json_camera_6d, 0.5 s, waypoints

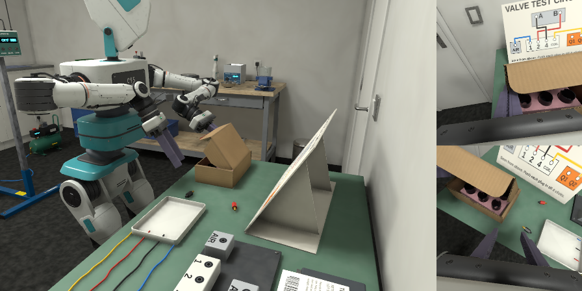R -134 49 1013, 49 84 21, -2 25 -97, 62. L 49 -13 1195, 79 60 -13, -39 32 -86, 2. Base. Camera 479, 0 -94 -33
{"right": {"position": [-0.134, 0.049, 1.013], "rotation": [0.870, -0.473, -0.141, -0.019, 0.254, -0.967], "gripper": 0.062}, "left": {"position": [0.049, -0.013, 1.195], "rotation": [0.477, -0.731, -0.488, -0.392, 0.320, -0.863], "gripper": 0.002}, "base": [0.000, 0.000, 0.000]}

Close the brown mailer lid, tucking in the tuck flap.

{"right": {"position": [-0.122, 0.011, 1.016], "rotation": [0.870, -0.442, 0.218, 0.329, 0.192, -0.924], "gripper": 0.062}, "left": {"position": [0.049, -0.013, 1.195], "rotation": [0.473, -0.733, -0.488, -0.389, 0.323, -0.863], "gripper": 0.000}, "base": [0.000, 0.000, 0.000]}
